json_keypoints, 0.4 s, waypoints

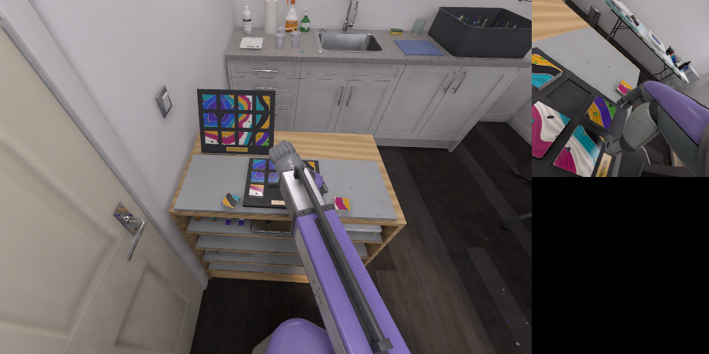R 551 287 70, 0 1 -100, 35 -94 -1, 62, tips 15 9 122, 24 86 123, 6 86 123, -8 31 78, -18 32 70. Base. Camera 25 207 751, 58 29 -76, 45 -90 0
{"arm": {"points": [551.3, 286.8, 190.0, 537.0, 326.0, 70.3, 565.3, 249.0, 69.8], "thumb": [14.9, 9.2, 122.1], "index": [23.5, 86.0, 122.9], "middle": [6.4, 86.5, 122.8], "ring": [-8.3, 31.2, 78.0], "little": [-18.0, 32.2, 70.1]}, "base": [0.0, 0.0, 0.000]}

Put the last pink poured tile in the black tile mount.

{"arm": {"points": [580.1, 188.2, 187.2, 567.4, 226.9, 67.1, 593.3, 148.8, 67.3], "thumb": [14.8, 9.1, 122.1], "middle": [6.5, 87.1, 122.8], "ring": [-8.3, 31.1, 77.4], "little": [-17.6, 32.7, 70.4]}, "base": [0.1, 0.0, 0.000]}
